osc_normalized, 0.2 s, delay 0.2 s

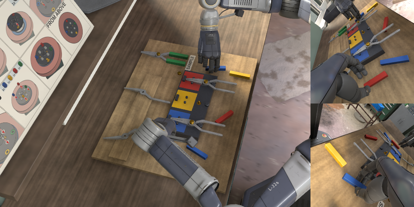R 455 -223 29, 0 -1 -100, -30 95 0, 11, tips 15 33 125, 24 59 126, 6 59 126, -10 40 66, -21 39 59. L 503 160 54, 0 0 -100, -9 100 0, 23, tips 15 -28 124, 24 -66 125, 6 -66 125, -10 -40 66, -21 -39 59. Base. Camera 267 815 1094, 24 -59 -77, -95 -32 -5

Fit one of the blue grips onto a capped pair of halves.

[0.000, 0.000, 0.037, 0.000, 0.000, 0.000, 1.00, 0.000, 0.000, 0.000, -0.002, -0.013, -0.002, -0.004, -0.008, 0.000, 0.000, 0.000, -0.011, 0.005, 0.007, -0.010, 0.000, 0.000, 0.000, 0.000, 0.000, 0.000, 0.53, 0.000, 0.000, 0.000, 0.000, 0.000, 0.000, 0.000, 0.000, 0.000, 0.000, 0.000, 0.000, 0.000, 0.000, 0.000, 0.000, 0.000, 0.000]
